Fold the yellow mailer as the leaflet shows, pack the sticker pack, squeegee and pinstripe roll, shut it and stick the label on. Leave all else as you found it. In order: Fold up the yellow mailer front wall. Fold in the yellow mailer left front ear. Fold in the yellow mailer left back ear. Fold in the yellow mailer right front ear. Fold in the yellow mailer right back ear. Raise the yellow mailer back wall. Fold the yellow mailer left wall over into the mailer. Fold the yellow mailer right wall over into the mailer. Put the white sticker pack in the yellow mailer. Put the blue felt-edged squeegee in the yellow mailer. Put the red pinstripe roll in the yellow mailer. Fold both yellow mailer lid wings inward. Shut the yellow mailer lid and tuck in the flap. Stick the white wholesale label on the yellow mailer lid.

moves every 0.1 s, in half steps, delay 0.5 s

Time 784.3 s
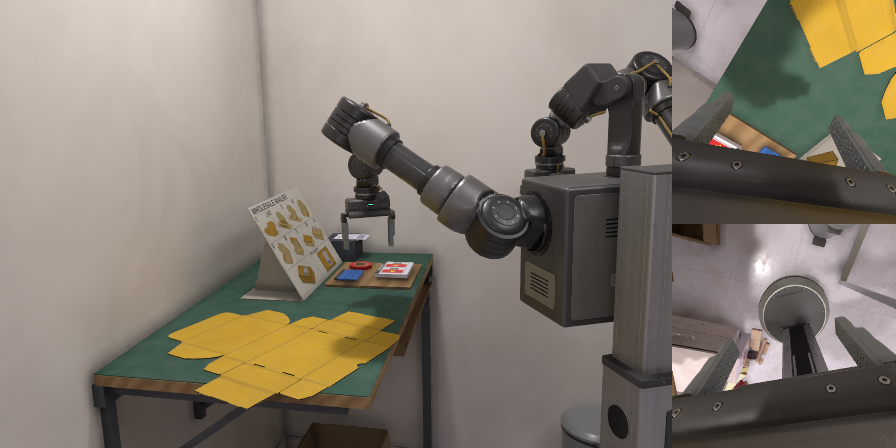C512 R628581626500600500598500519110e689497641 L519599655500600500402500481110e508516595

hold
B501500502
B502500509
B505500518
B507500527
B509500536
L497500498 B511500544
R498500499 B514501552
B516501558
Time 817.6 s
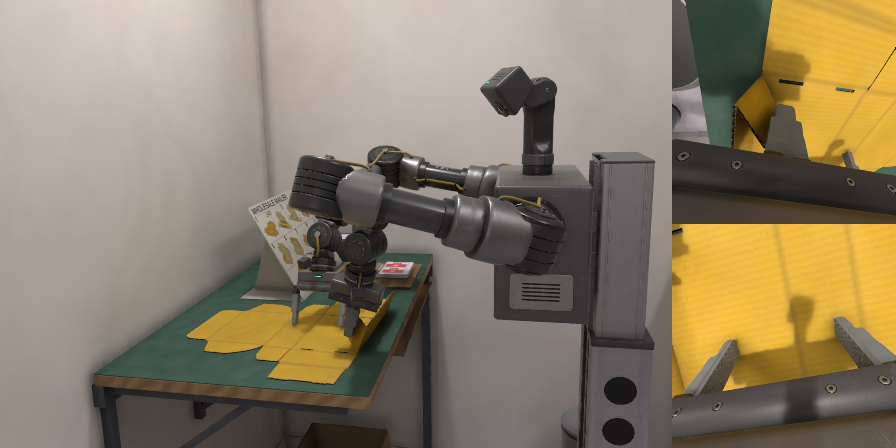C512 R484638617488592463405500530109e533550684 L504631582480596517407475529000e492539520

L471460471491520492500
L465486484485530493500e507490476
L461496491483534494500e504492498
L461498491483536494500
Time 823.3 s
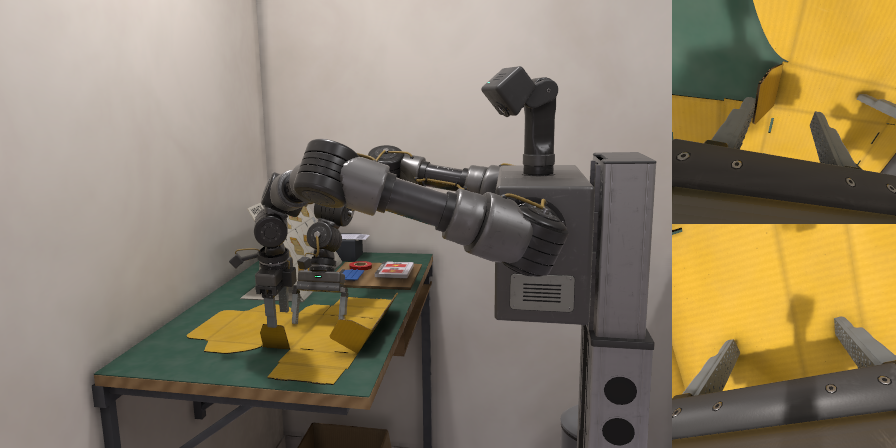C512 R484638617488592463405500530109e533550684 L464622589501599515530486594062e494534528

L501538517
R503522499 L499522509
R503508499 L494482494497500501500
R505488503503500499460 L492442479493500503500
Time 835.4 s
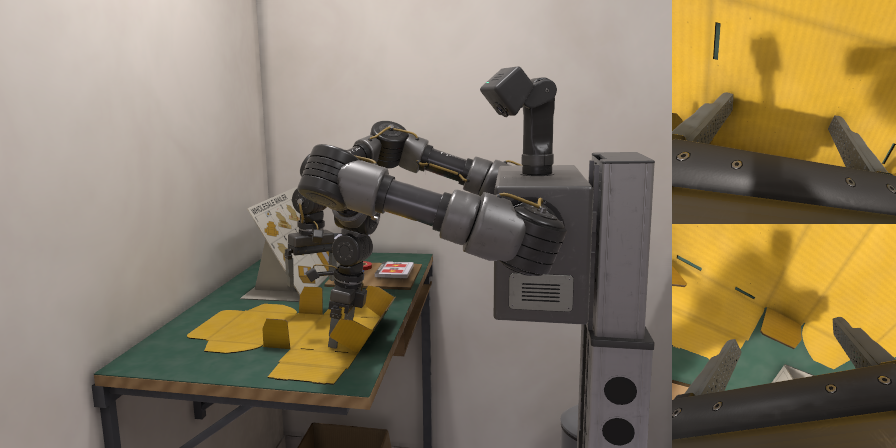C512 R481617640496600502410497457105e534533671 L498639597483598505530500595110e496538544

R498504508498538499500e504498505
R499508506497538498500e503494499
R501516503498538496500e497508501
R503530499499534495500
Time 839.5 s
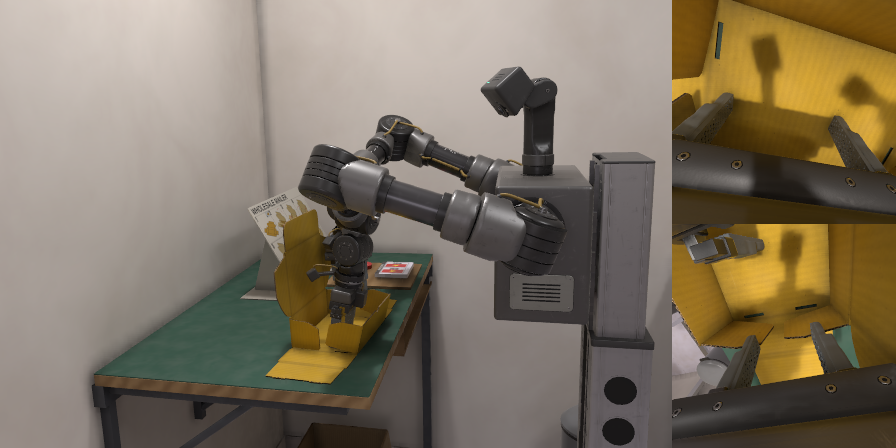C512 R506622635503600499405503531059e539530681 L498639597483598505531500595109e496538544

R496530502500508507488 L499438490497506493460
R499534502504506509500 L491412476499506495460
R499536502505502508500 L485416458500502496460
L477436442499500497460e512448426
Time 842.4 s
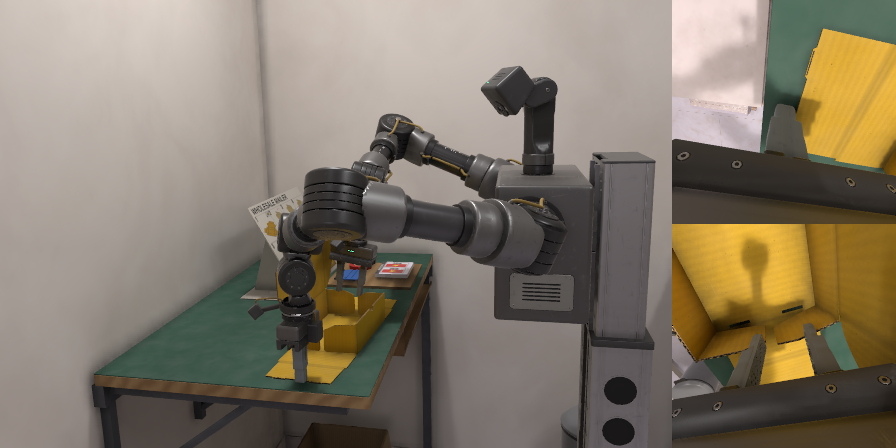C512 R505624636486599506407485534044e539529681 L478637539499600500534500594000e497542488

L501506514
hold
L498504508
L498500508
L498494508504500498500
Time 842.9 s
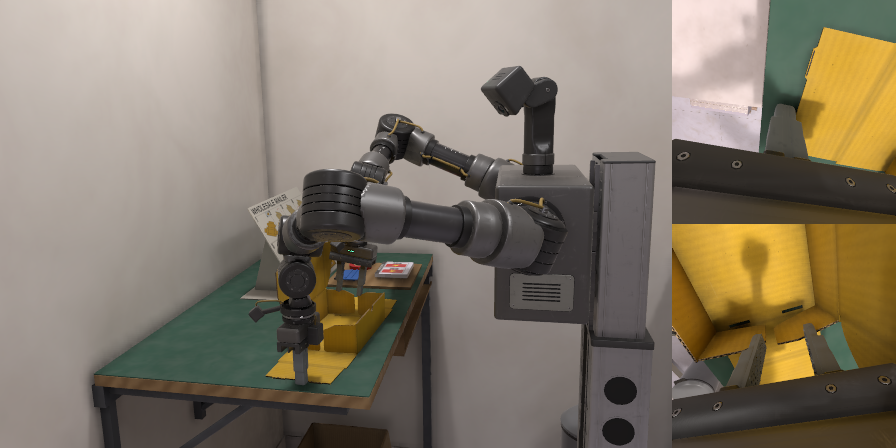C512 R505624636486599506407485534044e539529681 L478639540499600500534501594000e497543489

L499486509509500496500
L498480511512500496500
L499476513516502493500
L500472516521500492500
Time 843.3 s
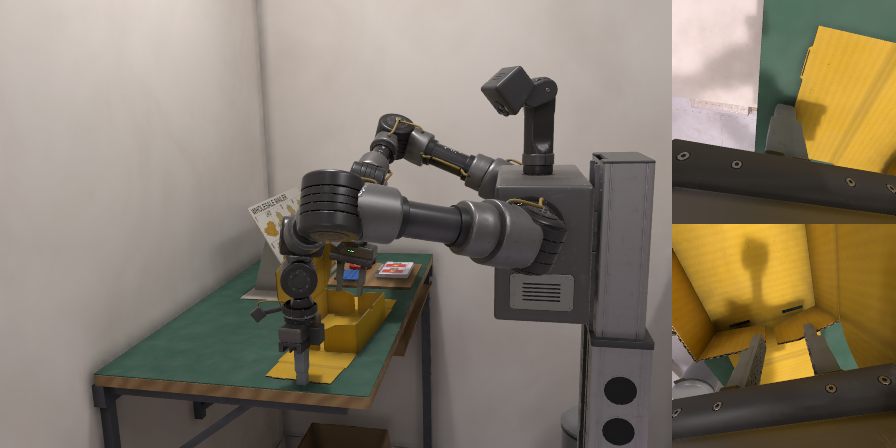C512 R505624636486599506407485534044e539529681 L478640541498600498534502594000e496543491

L502472520527500490500
L503472525532500489500
L505474531535500488500
L507476535536500487500
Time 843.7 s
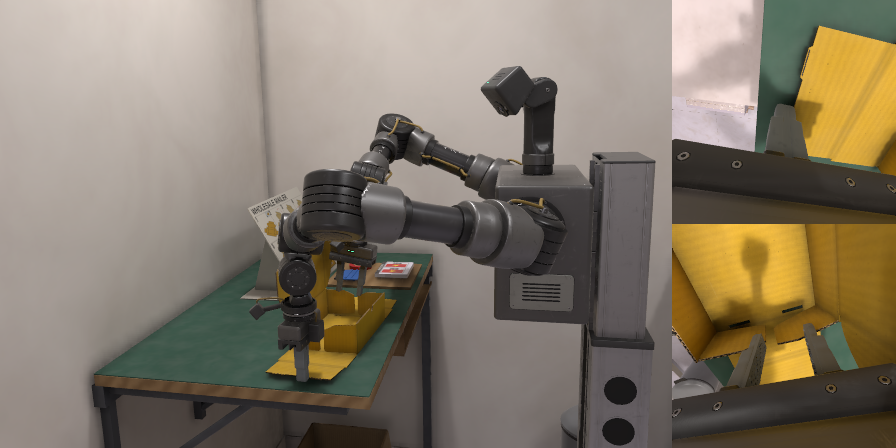C512 R505624636486599506407485534044e539529681 L478638541500600502534499594000e497542488

L507478542539502486500
L507484539536500487500
L495494504526498492500
L481508465513498501500e528514458
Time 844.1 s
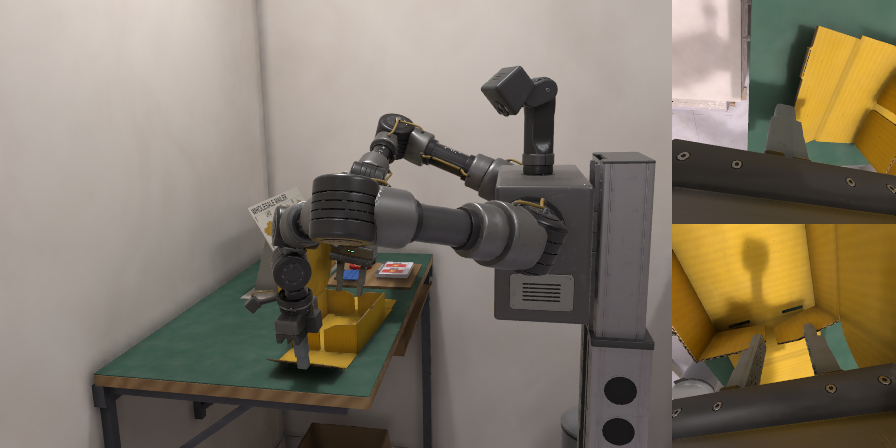C512 R505624636486599506407485534044e539529681 L479631544507598520533479592000e501543479

L476524451504498505500
L480542455497496505500
L484558472495498504500
L491562488495500504500
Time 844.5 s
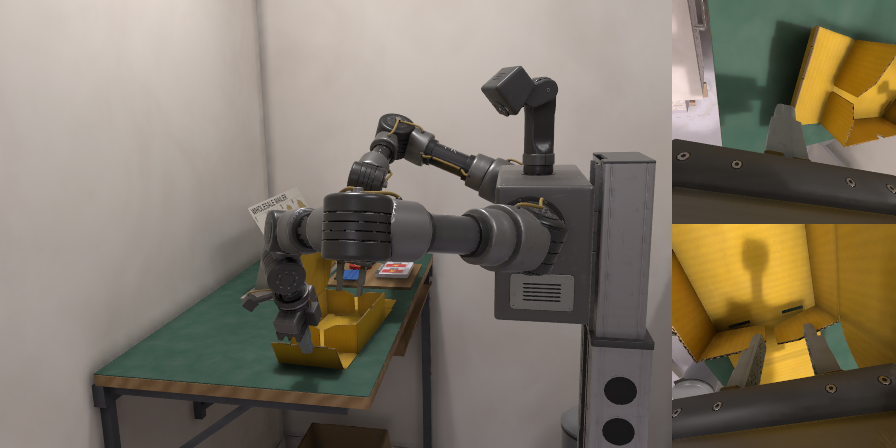C512 R505624636486599506407485534044e539529681 L482625550515589543530454583000e505548470

L495542497
hold
hold
hold
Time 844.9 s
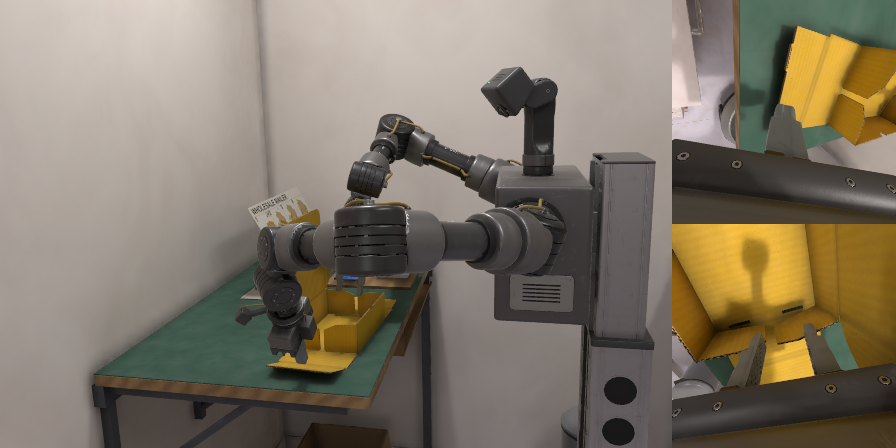C512 R505624636486599506407485534044e539529681 L479628542513587548530450581000e509551463

L496502502
L497502505501498498500
L503500523513498494500
L510496541526500492500
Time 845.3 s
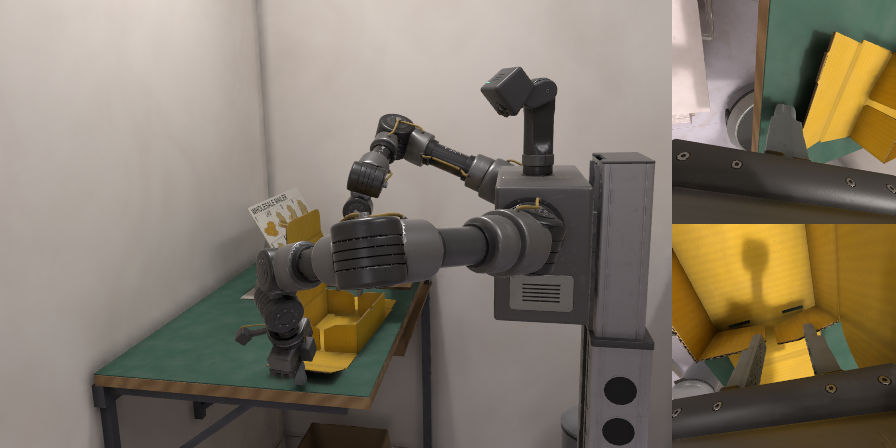C512 R505624636486599506407485534044e539529681 L478638539511588546531453583000e509555463

L511486544533498492500
L509474538535496493500
L511466537526496495500
L511462539516494500500e512498488
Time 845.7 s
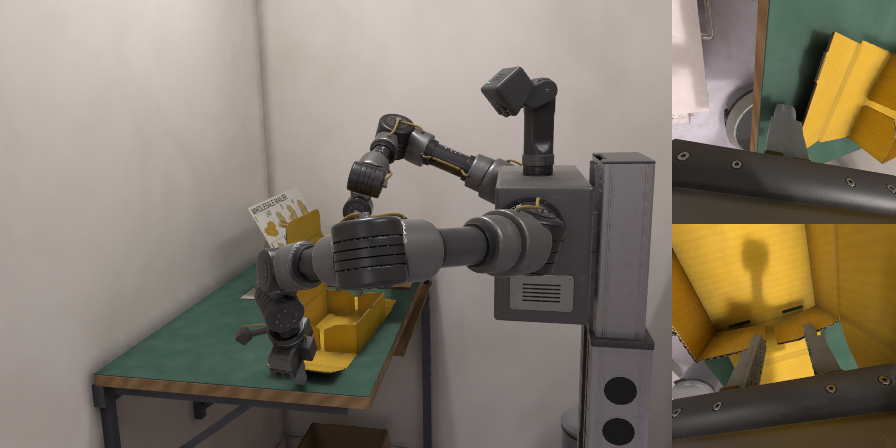C512 R505624636486599506407485534044e539529681 L478638540511588546530453583000e509555463

L512458549504494505500
L514452558494496506500
L517452561484498507500
L514450558479500508516
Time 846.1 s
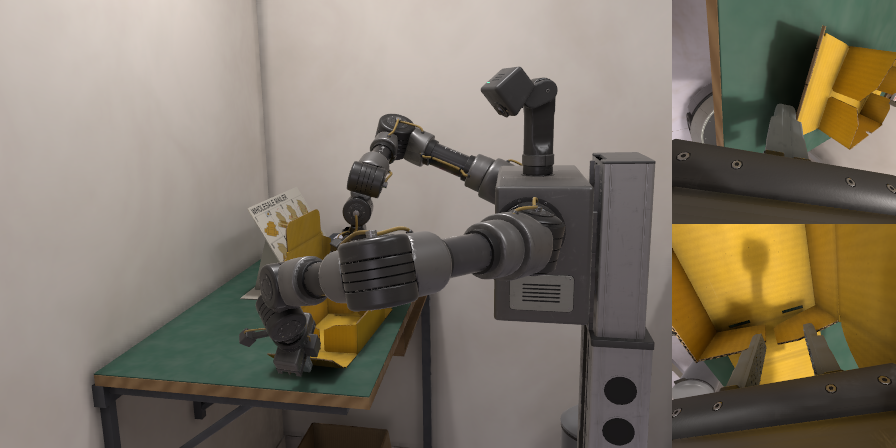C512 R505624636486599506407485534044e539529681 L481633548514574566525433570000e511561459

L516452559473500510500
L517458561470500510540
L520474568470500510540e460426604
L520490568473500510540
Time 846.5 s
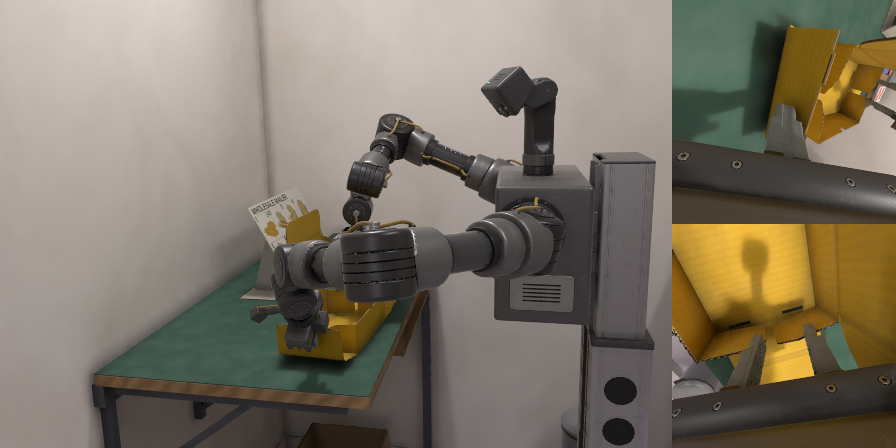C512 R504624636486599506407485534044e539529681 L484623558510574567525433570000e511558459

L512516547482500506540
L502536520492502502540
L496544502497502501533
L496540502497500501500
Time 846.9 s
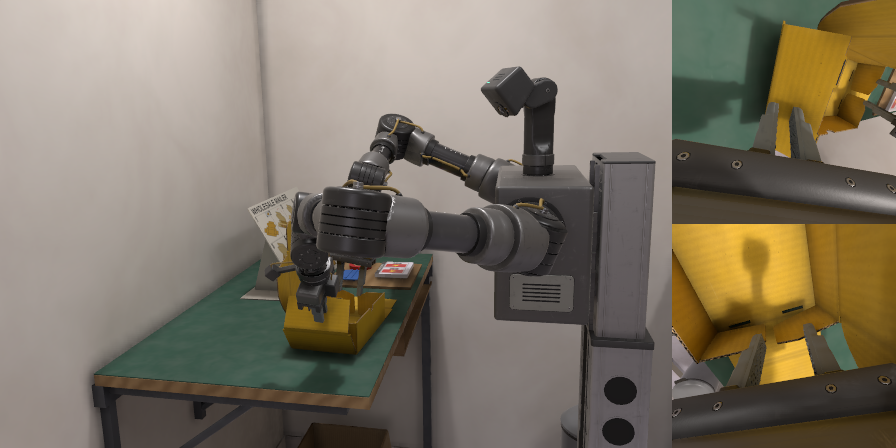C512 R505624636486599506407485534044e539529681 L488614568505584554529447580015e504545473

L502528513495500501486
L504520521489500503464
L502512527484500507500
L498514527479498511476
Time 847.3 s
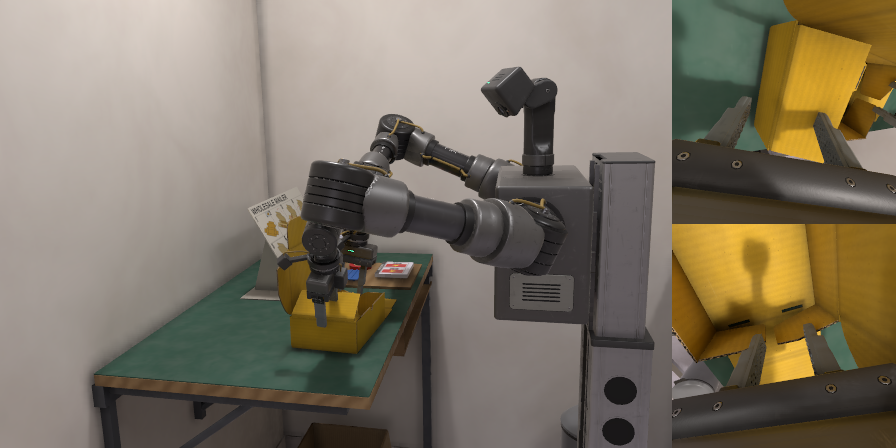C512 R505624636486599506407485534044e539529681 L492617578501591542532460586079e498539489

L491520523476498516500
L483528516475498522494e496472596
L479534511475498527500
L476538509478498529487
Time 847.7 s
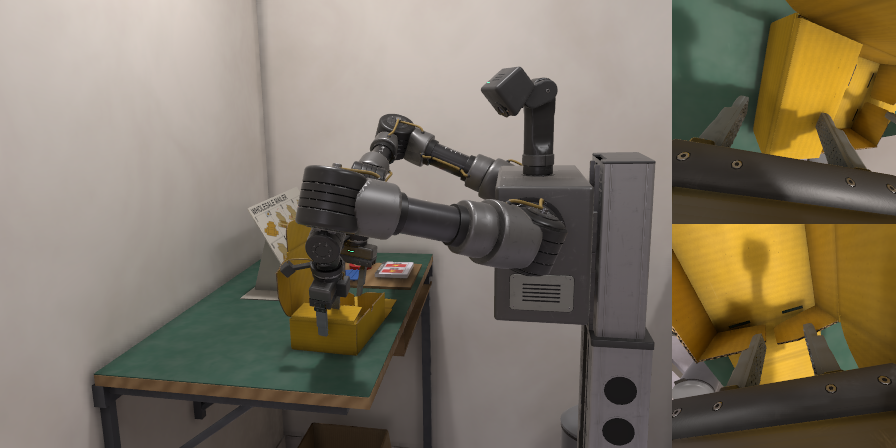C512 R504624636486599506407485534044e539529681 L493622581499593538532465588071e496541494

L472540504486498531500
L471538506497498531491
L467530504506500532500
L469518505512500531490
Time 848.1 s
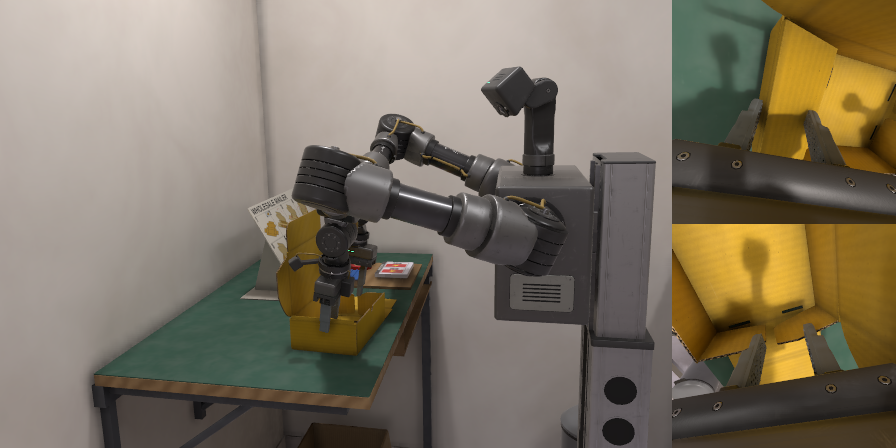C512 R505624636486599506407485534044e539529681 L491625584485597521534485593049e494535511

L474512501509500520487
L479512499503500507490
L484510500499498502490
L487508499500498500491
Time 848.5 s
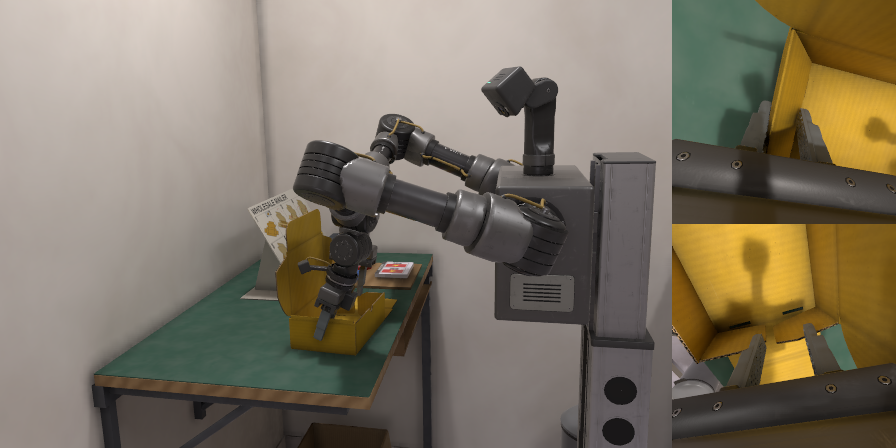C512 R505624636486599506407485534044e539529681 L486632583463592513534501594030e494535526

hold
L490508501
L492516502
L492524502499498502497
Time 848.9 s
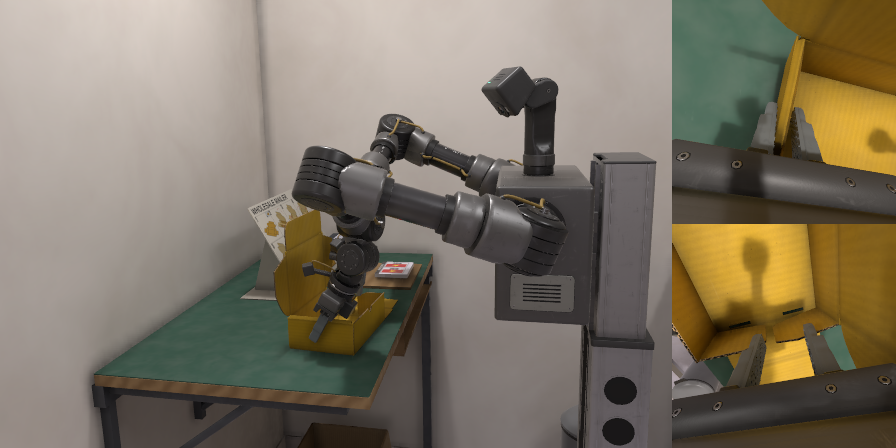C512 R504624636486599506407485534044e539529681 L483632583454587517535500594015e493537527

L491532504499498502497
L492538505
L493542503
L493544503
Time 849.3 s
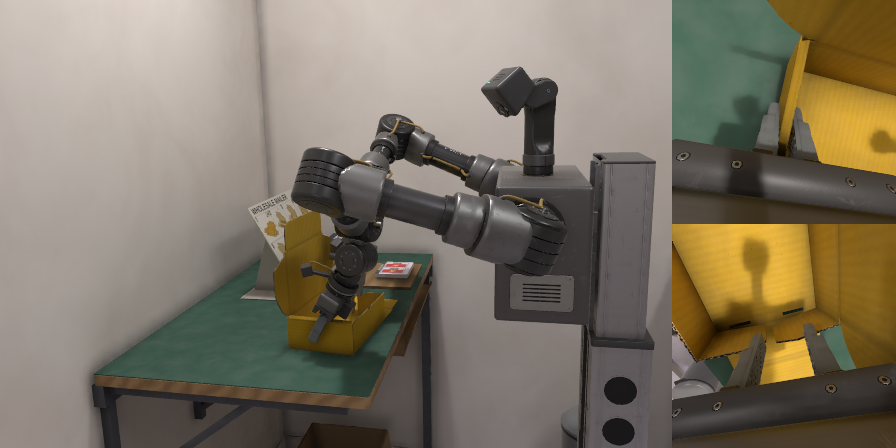C512 R504624636486599506407485534044e539529681 L483633582454587518535499594011e493537525

L492542505
hold
hold
R501498505495498485500 L491526504502498504495
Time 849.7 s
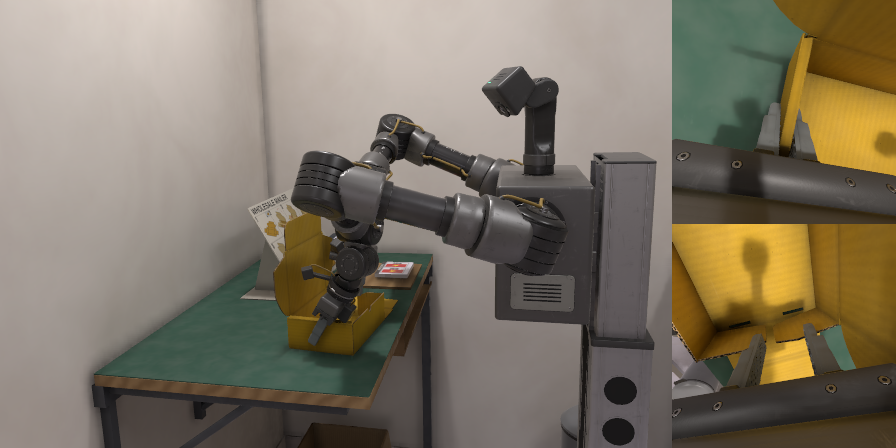C512 R504624636486599506407485534044e539529681 L483634582453586518535500594010e492539526

R505474515492498479460e517480515 L491520504501498505495
R510468518493492481460 L491520504501498505495
R518476520497482486460
R524492522500472493464
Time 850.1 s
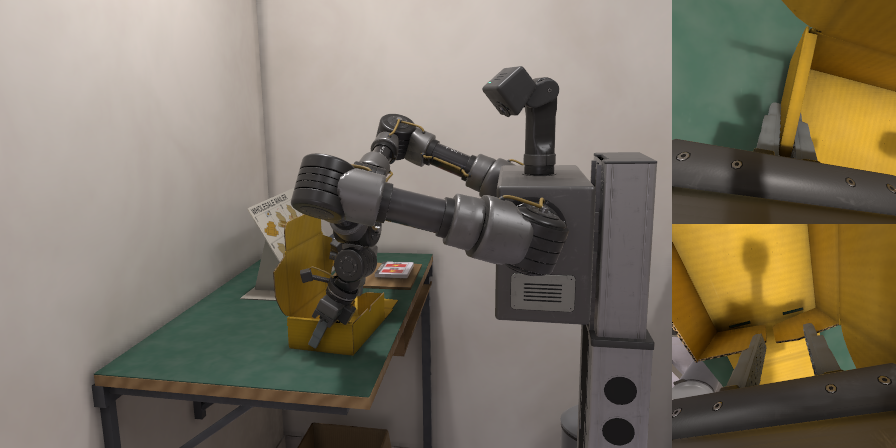C512 R505624636486599506407484534044e539529681 L483636582455588517535500594010e492540526

R526500523502466501500
R527504521504464505500
R528504519504464505500
R528504519502462504500
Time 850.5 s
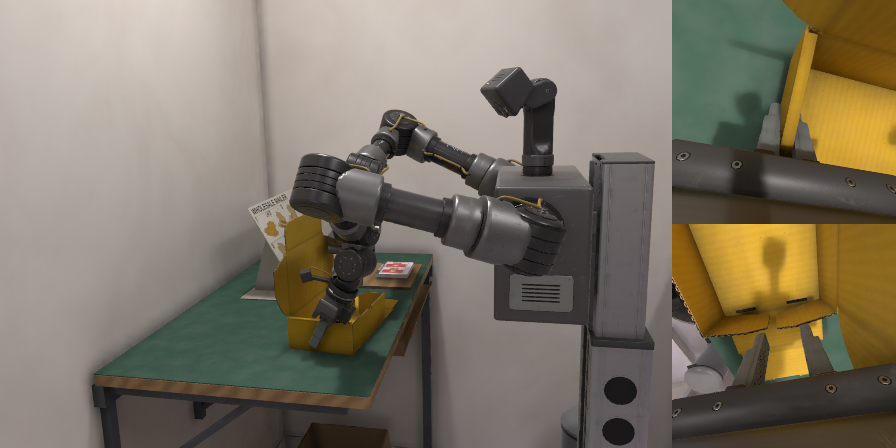C512 R507619638497600501405496530029e542526683 L483636582456588517536500593009e492540526

R524506522502464504500
R517510529503464502500
R512512535504464500500
R507512539504462500500e519498523
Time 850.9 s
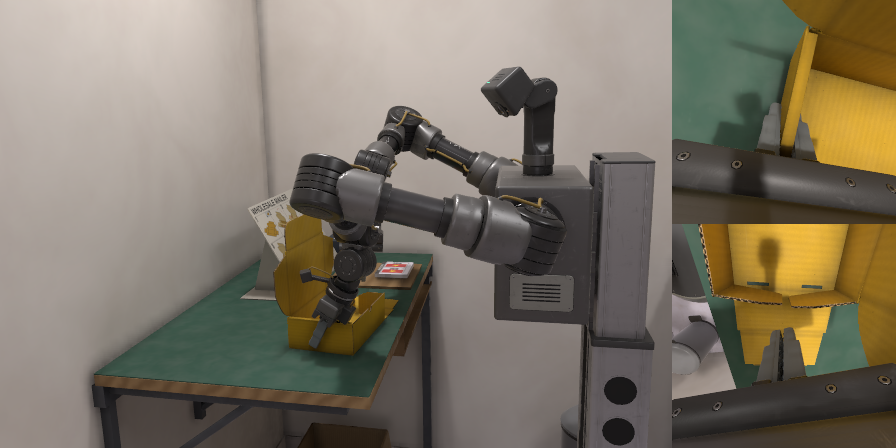C512 R513618642496600502401496509002e545524688 L483636582456588517536500593009e492540525

R507514539504462500500
R507512539504464500500
R509512538504464500500
R507512539506464501500
